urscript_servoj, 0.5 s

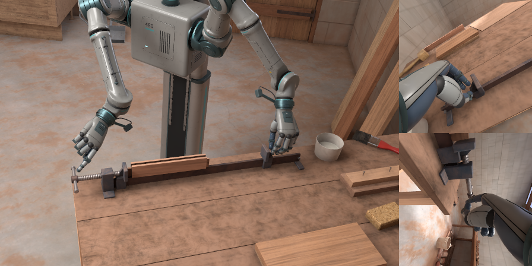R joints 121 -13 38 83 40 61 -122, 655 56 54, 51 -51 -70, 80 57 17, 0, tips 32 78 95, 29 110 116, 5 29 74, -8 26 69, -19 28 64. L joints 150 12 -73 129 -93 53 65, 280 559 75, 15 -14 -98, -69 -73 0, 12, tips 15 -34 122, 21 -61 122, 4 -61 123, -12 -62 120, -28 -64 108. Torso joints 698. Camera 1522 898 1062, -72 -35 -60, -49 87 8
servoj([2.1041, -0.2187, 0.6545, 1.4445, 0.6979, 1.0567, -2.1370]) # right
rq_move(255) # right
set_thumb([0.032, 0.078, 0.095]) # right
set_index([0.029, 0.110, 0.116]) # right
set_middle([0.005, 0.029, 0.074]) # right
set_ring([-0.008, 0.026, 0.069]) # right
set_little([-0.019, 0.028, 0.064]) # right
servoj([2.6232, 0.2010, -1.2744, 2.2513, -1.6206, 0.9197, 1.1260]) # left
rq_move(221) # left
set_thumb([0.015, -0.034, 0.122]) # left
set_index([0.021, -0.061, 0.122]) # left
set_middle([0.004, -0.061, 0.123]) # left
set_ring([-0.012, -0.062, 0.120]) # left
set_little([-0.028, -0.064, 0.108]) # left
set_torso([0.698])

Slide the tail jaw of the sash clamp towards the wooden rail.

servoj([2.0891, -0.2195, 0.6525, 1.4344, 0.6790, 1.0647, -2.1397]) # right
set_middle([0.005, 0.028, 0.074]) # right
set_ring([-0.009, 0.026, 0.069]) # right
set_little([-0.018, 0.029, 0.064]) # right
servoj([2.6072, 0.1658, -1.2227, 2.2809, -1.5521, 0.8931, 1.1222]) # left
rq_move(220) # left
set_index([0.021, -0.060, 0.122]) # left
set_middle([0.004, -0.062, 0.123]) # left
set_ring([-0.013, -0.062, 0.120]) # left
